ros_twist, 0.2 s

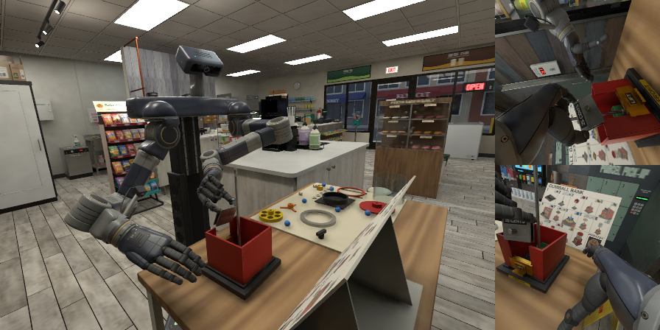R 455 -396 974, 17 50 -85, 96 11 26, 96, tips 15 -33 110, 21 126 110, 4 127 112, -12 127 108, -30 122 87. L 452 -244 1065, 89 2 -46, -12 97 -19, 40, tips 13 -9 124, 13 -84 125, 6 -45 63, -10 -43 56, -22 -42 51. Base. Camera 895 -627 1314, -66 72 -22, 74 67 -4

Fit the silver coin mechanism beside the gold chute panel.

right_twist: {linear: {x: 0.000, y: 0.000, z: 0.000}, angular: {x: 0.00, y: 0.00, z: 0.00}}
right_gripper: {position: 0.096}
right_thumb: {thumb_x: 0.000, thumb_y: 0.000, thumb_z: 0.000}
right_index: {index_x: 0.000, index_y: 0.000, index_z: 0.000}
right_middle: {middle_x: 0.000, middle_y: 0.000, middle_z: 0.000}
right_ring: {ring_x: 0.000, ring_y: 0.000, ring_z: 0.000}
right_little: {little_x: 0.000, little_y: 0.000, little_z: 0.000}
left_twist: {linear: {x: 0.001, y: -0.018, z: -0.010}, angular: {x: 0.36, y: 0.03, z: -0.01}}
left_gripper: {position: 0.025}
left_thumb: {thumb_x: 0.000, thumb_y: 0.000, thumb_z: 0.000}
left_index: {index_x: 0.000, index_y: 0.000, index_z: 0.000}
left_middle: {middle_x: 0.000, middle_y: 0.000, middle_z: 0.000}
left_ring: {ring_x: 0.000, ring_y: 0.000, ring_z: 0.000}
left_little: {little_x: 0.000, little_y: 0.000, little_z: 0.000}
cmd_vel: {linear: {x: 0.000, y: 0.000}, angular: {z: 0.00}}
